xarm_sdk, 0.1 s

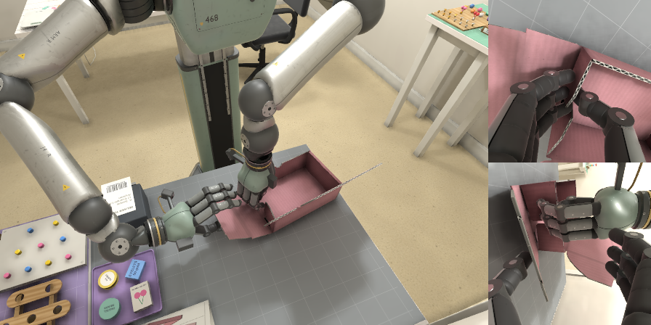R 525 -211 111, 1 98 -22, 0 22 98, 92, tips 0 -56 145, 23 54 147, 0 54 147, -23 54 147. L 493 -115 52, 0 -2 -100, -32 95 -2, 0, tips 0 9 144, 23 -3 145, 0 -7 147, -23 -3 145. Base. Camera 846 -313 686, -58 27 -77, 45 89 -2
right.set_servo_cartesian([524.8, -211.2, 111.0, 102.5, 0.3, 179.3])
right.set_gripper_position(622)
right.move_thumb(0.0, -55.9, 144.9)
right.move_index(23.0, 54.1, 146.8)
right.move_middle(0.0, 54.1, 146.5)
right.move_ring(-23.0, 53.8, 146.9)
left.set_servo_cartesian([493.0, -114.8, 51.9, -178.9, -0.2, -161.4])
left.set_gripper_position(0)
left.move_thumb(0.0, 9.3, 144.0)
left.move_index(23.0, -2.8, 145.2)
left.move_middle(0.0, -7.2, 146.8)
left.move_ring(-23.0, -2.9, 144.6)
base.move(0.0, 0.0, 0.0)

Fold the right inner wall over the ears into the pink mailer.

right.set_servo_cartesian([514.3, -199.0, 99.6, 101.7, 0.3, 181.5])
right.set_gripper_position(610)
right.move_thumb(0.0, -53.6, 145.0)
right.move_index(23.0, 54.4, 146.7)
right.move_middle(0.0, 54.5, 146.5)
right.move_ring(-23.0, 54.1, 146.9)
left.set_servo_cartesian([493.0, -113.0, 51.4, -172.3, -2.6, -161.3])
left.move_thumb(0.0, 2.3, 141.0)
left.move_index(23.0, -1.7, 144.7)
left.move_middle(0.0, 1.5, 143.1)
left.move_ring(-23.0, -2.5, 144.5)
base.move(0.0, -0.1, 0.0)
